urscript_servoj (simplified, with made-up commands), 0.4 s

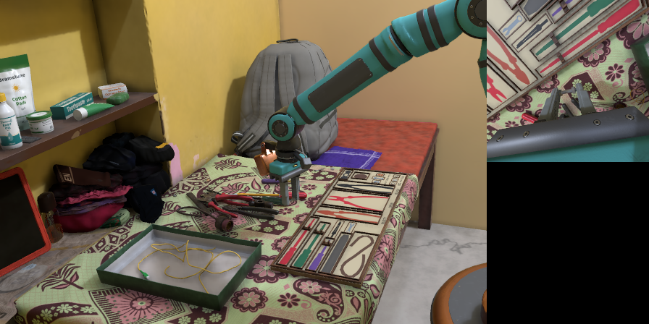R joints 40 13 113 0 54 20, 556 -417 98, 0 1 -100, 87 49 0, 32. Base. Camera 931 830 725, -18 -91 -36, -97 23 -8
servoj([0.7018, 0.2212, 1.9783, 0.0077, 0.9413, 0.3491])
rq_move(182)
set_base([0.000, 0.000, 0.0000])

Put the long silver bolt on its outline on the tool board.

servoj([0.9049, 0.1654, 2.0530, -0.0042, 0.9205, 0.5293])
rq_move(188)
set_base([0.000, 0.000, 0.0005])
